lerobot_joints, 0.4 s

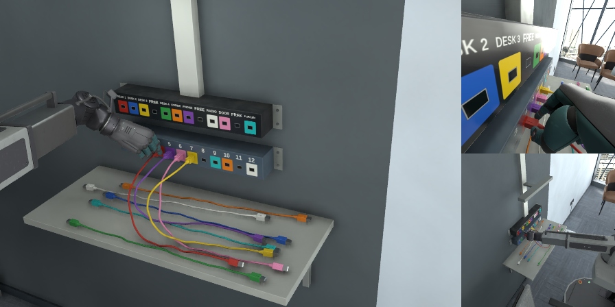R joints -16 83 165 -49 -71 127, 788 59 156, 54 -2 -84, 1 -100 3, 0, tips 11 39 121, 15 67 123, 7 33 70, -7 29 64, -17 31 56. Torso joints 688. Base. Camera -254 -810 820, 76 45 -46, 49 -87 -5
{"j1.pos": -15.6, "j2.pos": 83.4, "j3.pos": 164.6, "j4.pos": -48.8, "j5.pos": -71.0, "j6.pos": 127.2, "grip.pos": 0, "thumb_x.pos": 11.2, "thumb_y.pos": 38.7, "thumb_z.pos": 120.9, "index_x.pos": 15.2, "index_y.pos": 67.1, "index_z.pos": 122.8, "middle_x.pos": 7.0, "middle_y.pos": 32.7, "middle_z.pos": 69.9, "ring_x.pos": -7.3, "ring_y.pos": 28.7, "ring_z.pos": 63.7, "little_x.pos": -17.2, "little_y.pos": 31.2, "little_z.pos": 55.7, "t1.pos": 688.1, "forward.pos": 0.0, "left.pos": 0.0, "turn_left.pos": 0.0}

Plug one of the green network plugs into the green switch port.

{"j1.pos": -15.6, "j2.pos": 85.8, "j3.pos": 105.9, "j4.pos": -45.1, "j5.pos": -65.8, "j6.pos": 118.0, "grip.pos": 6, "thumb_x.pos": 13.2, "thumb_y.pos": 29.1, "thumb_z.pos": 121.1, "index_x.pos": 15.3, "index_y.pos": 71.8, "index_z.pos": 122.8, "middle_x.pos": 7.0, "middle_y.pos": 33.8, "middle_z.pos": 80.5, "ring_x.pos": -8.8, "ring_y.pos": 29.6, "ring_z.pos": 69.5, "little_x.pos": -17.3, "little_y.pos": 31.2, "little_z.pos": 60.3, "t1.pos": 688.1, "forward.pos": -0.2, "left.pos": -0.1, "turn_left.pos": 0.0}
